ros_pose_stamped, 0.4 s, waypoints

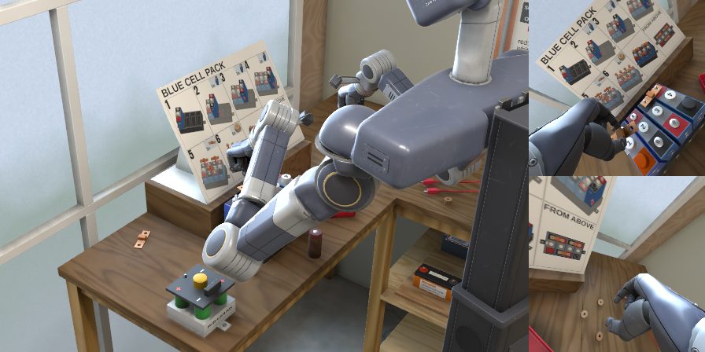R 624 -296 173, 0 0 -100, 96 -29 1, 16, tips 15 25 124, 16 69 125, 7 43 74, -10 40 66, -21 39 60. L 506 111 192, 0 0 -100, -100 -2 0, 7, tips 16 -32 124, 16 -62 126, 7 -45 62, -10 -43 56, -22 -42 51. Base. Camera -666 954 1085, 68 -51 -52, -60 -80 1
right_pose: {position: {x: 0.6240, y: -0.2956, z: 0.1726}, orientation: {x: 0.803, y: 0.596, z: 0.000, w: 0.003}}
right_gripper: {position: 0.0160}
right_thumb: {thumb_x: 0.0152, thumb_y: 0.0248, thumb_z: 0.1241}
right_index: {index_x: 0.0156, index_y: 0.0687, index_z: 0.1253}
right_middle: {middle_x: 0.0067, middle_y: 0.0429, middle_z: 0.0738}
right_ring: {ring_x: -0.0097, ring_y: 0.0398, ring_z: 0.0658}
right_little: {little_x: -0.0210, little_y: 0.0394, little_z: 0.0595}
left_pose: {position: {x: 0.5058, y: 0.1114, z: 0.1917}, orientation: {x: -0.713, y: 0.701, z: 0.002, w: 0.001}}
left_gripper: {position: 0.0066}
left_thumb: {thumb_x: 0.0156, thumb_y: -0.0319, thumb_z: 0.1242}
left_index: {index_x: 0.0158, index_y: -0.0620, index_z: 0.1256}
left_middle: {middle_x: 0.0068, middle_y: -0.0449, middle_z: 0.0622}
left_ring: {ring_x: -0.0103, ring_y: -0.0432, ring_z: 0.0556}
left_little: {little_x: -0.0219, little_y: -0.0419, little_z: 0.0507}
base: {forward: 0.0000, left: 0.0000, turn_left: 0.000}

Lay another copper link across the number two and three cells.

right_pose: {position: {x: 0.6232, y: -0.2954, z: 0.1724}, orientation: {x: 0.800, y: 0.600, z: -0.001, w: -0.001}}
right_thumb: {thumb_x: 0.0154, thumb_y: 0.0252, thumb_z: 0.1241}
right_index: {index_x: 0.0156, index_y: 0.0683, index_z: 0.1253}
right_middle: {middle_x: 0.0067, middle_y: 0.0430, middle_z: 0.0740}
right_ring: {ring_x: -0.0098, ring_y: 0.0397, ring_z: 0.0657}
right_little: {little_x: -0.0208, little_y: 0.0395, little_z: 0.0596}
left_pose: {position: {x: 0.4835, y: 0.0409, z: 0.1797}, orientation: {x: -0.790, y: 0.613, z: 0.002, w: 0.002}}
left_gripper: {position: 0.0000}
left_thumb: {thumb_x: 0.0170, thumb_y: -0.0429, thumb_z: 0.1212}
left_index: {index_x: 0.0171, index_y: -0.0519, index_z: 0.1220}
left_middle: {middle_x: 0.0068, middle_y: -0.0450, middle_z: 0.0622}
left_ring: {ring_x: -0.0105, ring_y: -0.0436, ring_z: 0.0553}
left_little: {little_x: -0.0215, little_y: -0.0419, little_z: 0.0507}
base: {forward: 0.0000, left: -0.0001, turn_left: 0.000}
